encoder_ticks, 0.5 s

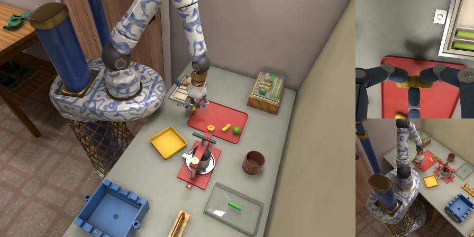R joints -38 35 -31 133 42 26 -81, 368 59 72, -6 -1 -100, 60 80 -5, 21, tips 0 -19 132, 15 8 132, -17 9 133. Torso joints 591. Base. Camera 446 -669 882, -13 61 -78, 98 21 0
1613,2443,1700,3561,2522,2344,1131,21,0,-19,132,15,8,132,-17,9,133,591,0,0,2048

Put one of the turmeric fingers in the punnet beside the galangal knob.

1274,2466,1578,3584,2693,2380,1821,6,0,-18,131,12,9,131,-13,5,130,590,0,0,2048
